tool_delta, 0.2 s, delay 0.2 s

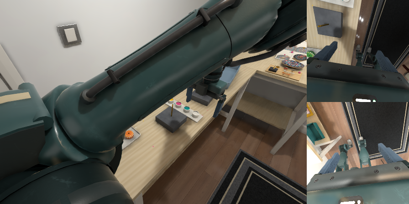R 305 330 26, 0 100 0, 68 0 -73, 110. L 186 371 433, 0 100 0, 68 0 -73, 110. Base. Head 47 39. Camera 584, 0 63 78, 100 0 0

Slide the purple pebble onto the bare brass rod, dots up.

L481462501500500498461 B500500500 E499500
